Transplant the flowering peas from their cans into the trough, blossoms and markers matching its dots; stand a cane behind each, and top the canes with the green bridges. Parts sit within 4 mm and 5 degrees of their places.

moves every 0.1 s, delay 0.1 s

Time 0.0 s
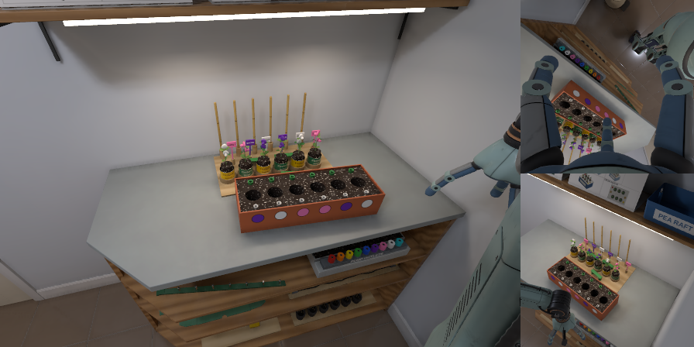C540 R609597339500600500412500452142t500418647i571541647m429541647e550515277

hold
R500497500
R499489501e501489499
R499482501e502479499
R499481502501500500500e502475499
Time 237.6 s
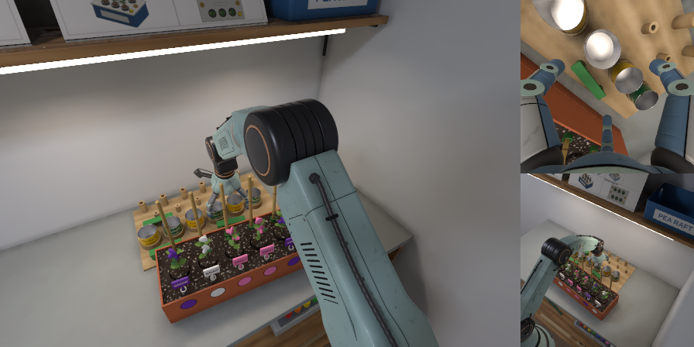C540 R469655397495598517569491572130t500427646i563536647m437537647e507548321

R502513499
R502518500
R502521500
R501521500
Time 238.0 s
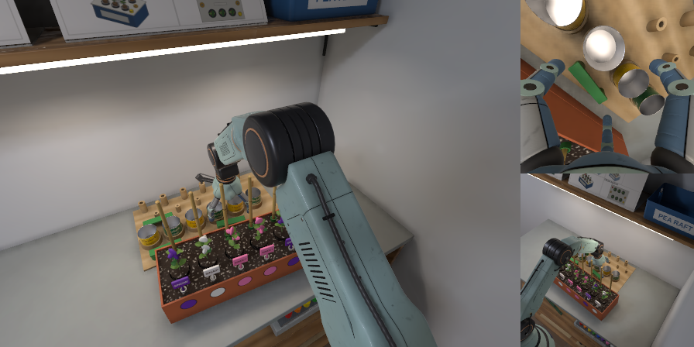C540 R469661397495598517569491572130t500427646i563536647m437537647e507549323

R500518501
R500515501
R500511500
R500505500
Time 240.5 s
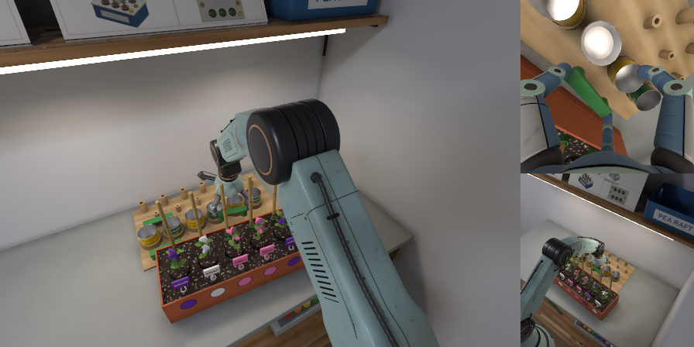C540 R472655397494598517568491573107t500436647i549528648m445533647e508548322

R522450500500498499500
R524450501
R524451501499498500500
R525451500
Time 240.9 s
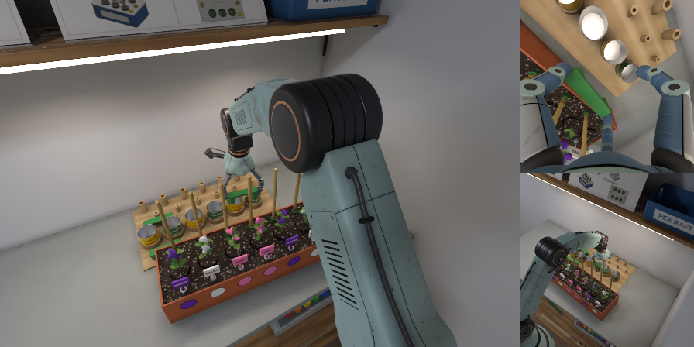C540 R481634397495598517566491575106t500436647i548528648m444533647e516537315

R525451500500498500500
R525452500500498500500
R525451500
R526452498500498499500
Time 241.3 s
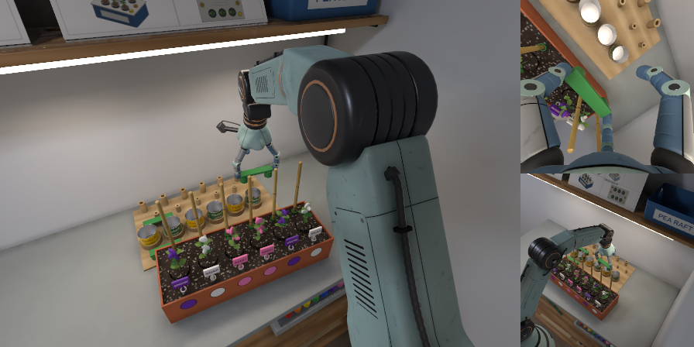C540 R492612398494598517564491577106t500436647i548528648m444533647e523529308

R530457493500498499500
R534464486499498500500
R535477478499498500500
R534490473500498500500
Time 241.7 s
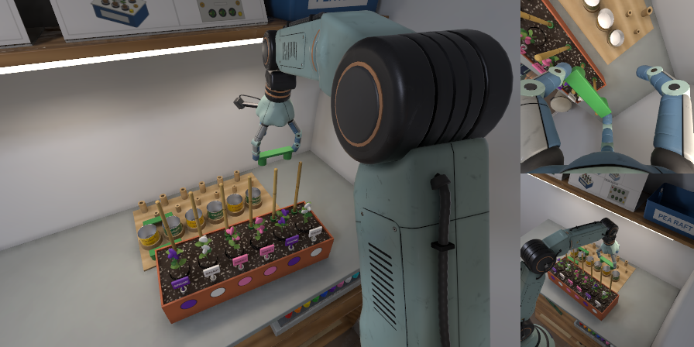C540 R506595393493598517561491579106t500436647i548528648m444533647e529524300

R525499476500498500500
R516503483
R507503492
hold
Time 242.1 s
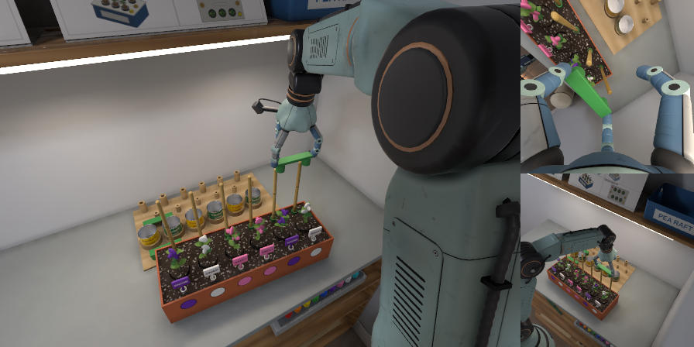C540 R516594384492598517560491580106t500436647i548528648m444533647e534518290

hold
hold
hold
R497501506499500499500
R495501511497500499500
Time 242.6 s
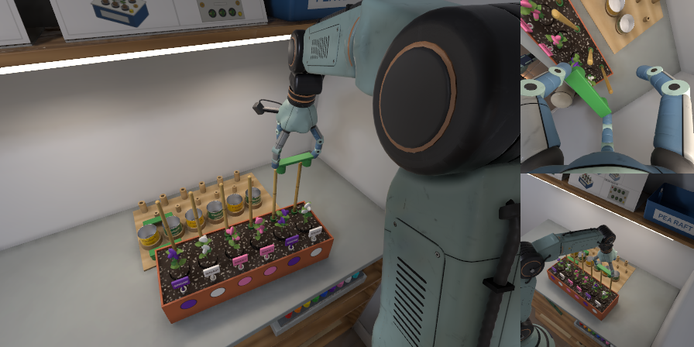C540 R516594384493598516560491580106t500436647i548528648m444533647e534518289

R493502514497500499500
R494502514497499499500
R496504509
R498506504
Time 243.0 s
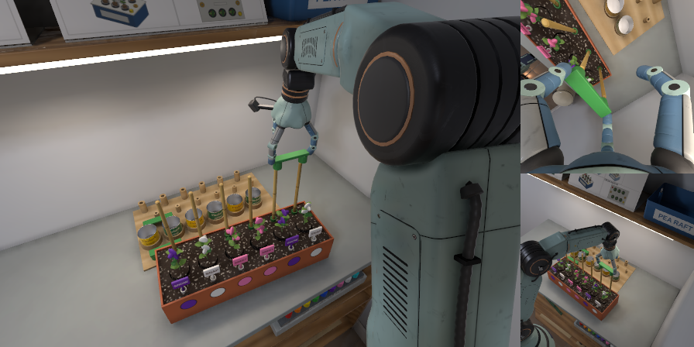C540 R513595389494599512559494581106t500436647i548528648m444533647e532521297

R499506500
R500507500
R500508500m505492501
R500510500
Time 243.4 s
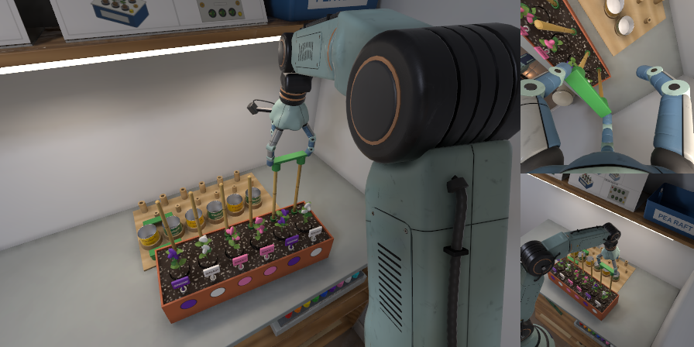C540 R513598390494599512559494581106t500436647i548528648m444533647e532522298

R500510500
R500509500
R500505499
hold
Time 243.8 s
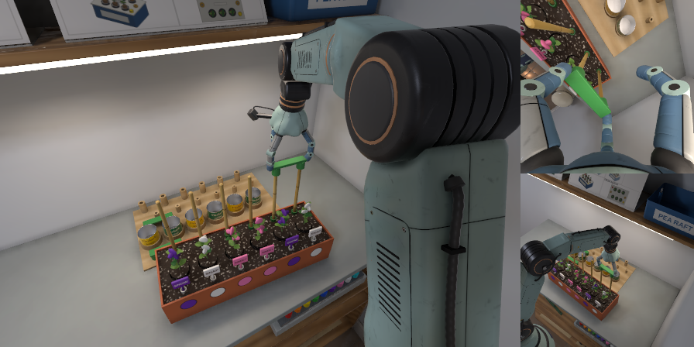C540 R513602390494599512559494581107t500436647i548528648m444532647e532523299

R500500500
hold
hold
Rt500504501m504494501
Rt500501500m501498500
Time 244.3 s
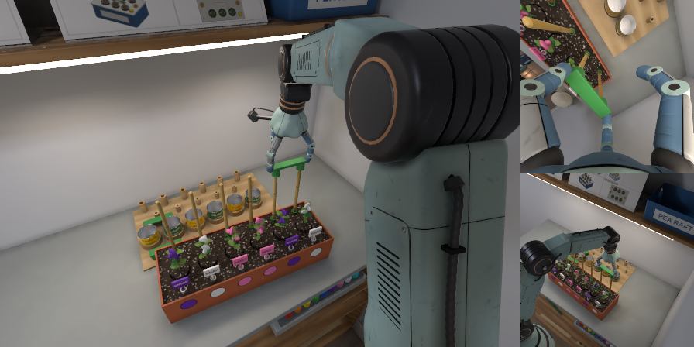C540 R513602390494599512559494581107t500436647i548528648m443532647e532523299

Rt500499500i501501500m499501500
Rt500497500i503502500m497502500
Rt500495500i505503500m496502500
Rt500494500i510506500m494503500
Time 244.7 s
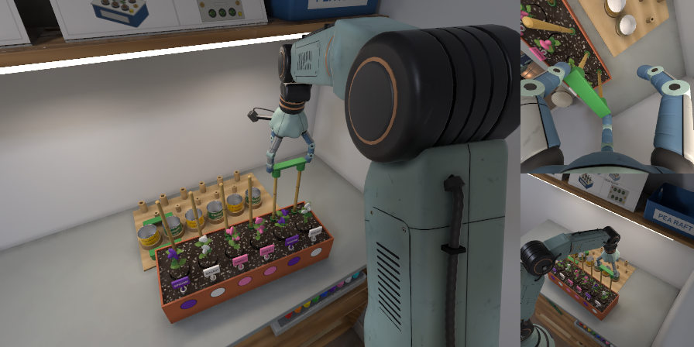C540 R513602390494599512559494581112t500433647i549529648m441534647e532523299

Rt500497500i510505499m498501500
Rm501500500
Rm502499500
Ri502501499
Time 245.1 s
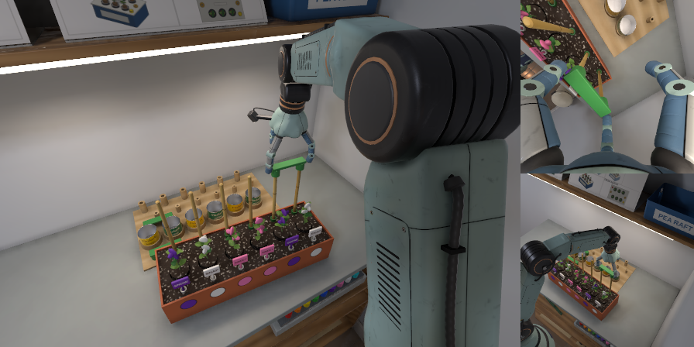C540 R513602390494599512559494581123t500429647i559534647m439535647e532523299

hold
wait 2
R504496493t500498500i503502500m497502500
R507491486
R508488485t500498500
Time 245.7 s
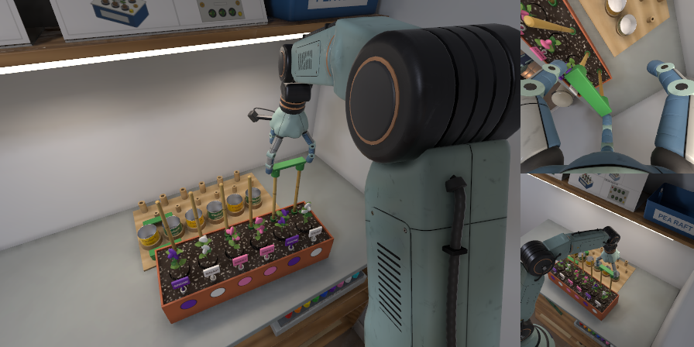C540 R513602389494599512559494581125t500429647i561535647m439535647e532522297

R506488490501500500500
R500486505502500501500
R495487521502499501500
R490497535503499501500
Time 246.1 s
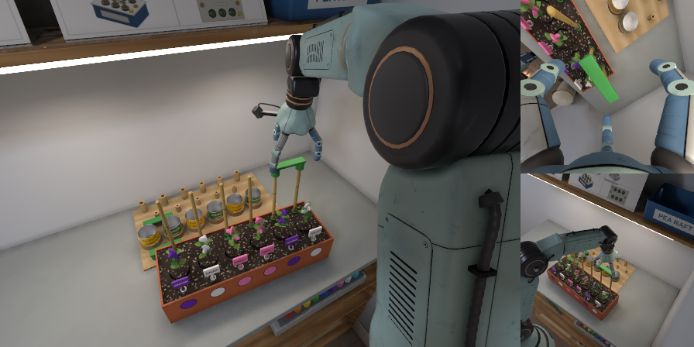C540 R515596386494599514559493581130t500427647i563537647m436537647e533520293

R488509544505499502500
R488522545505499503500
R489532541505499502500
R490538538505499502500
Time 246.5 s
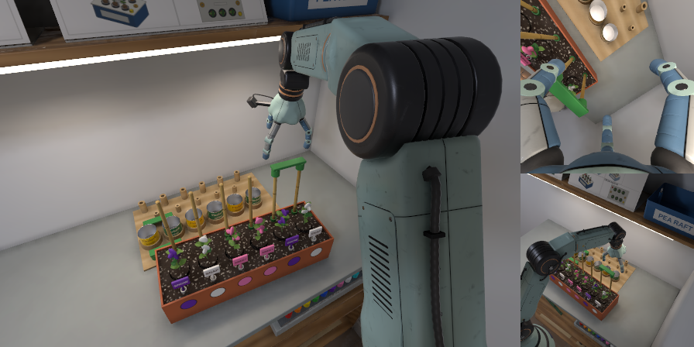C540 R510599403491598519558490581131t500427647i564537647m436537647e531527306

R491542536505499502500
R492543534505499502500
R492543533505499502500
R492544533505499502500
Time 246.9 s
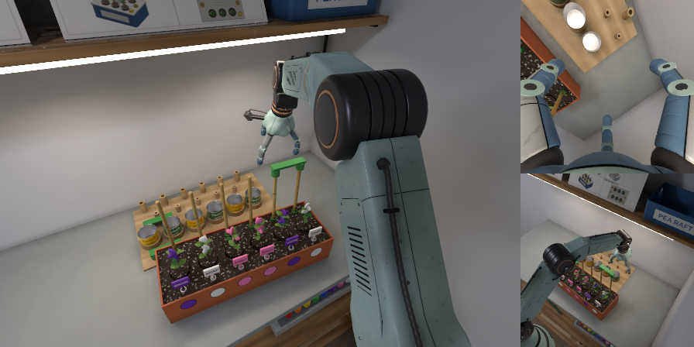C540 R506617419488596524557487581131t500427647i564537647m436537647e529538320

R492543533505499502500
R492543533505499503500
R492543532505499503500
R492541531505499502500
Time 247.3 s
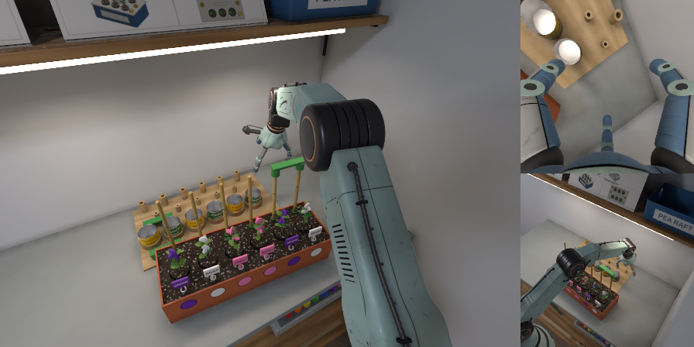C540 R502635434484594530556484581130t500427647i564537647m436537647e527553332

R492538529504499502500
R494528522503500502500
R497518514503500501500
R499508506
